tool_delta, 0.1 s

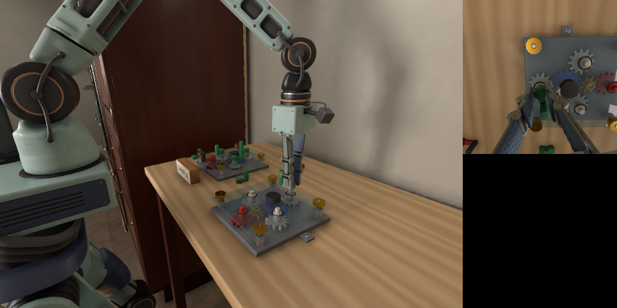R 139 251 531, 0 100 0, -70 0 -71, 21. Base. Camera 332, -1 32 95, 100 4 0

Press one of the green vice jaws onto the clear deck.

R500500505500500500491 B500500500
